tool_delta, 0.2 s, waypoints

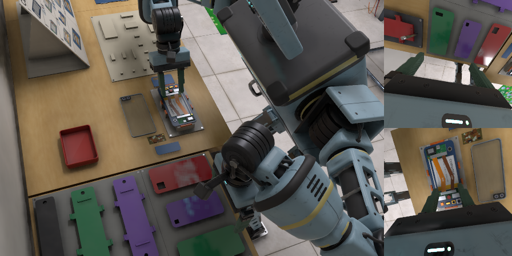R 17 814 776, 14 92 -37, -94 0 -35, 46. L 144 715 361, 0 100 0, -36 0 93, 110. Base. Camera 867, 7 79 61, 100 -9 0

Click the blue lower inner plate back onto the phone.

R527510499499491500531 L500500500 B500500500
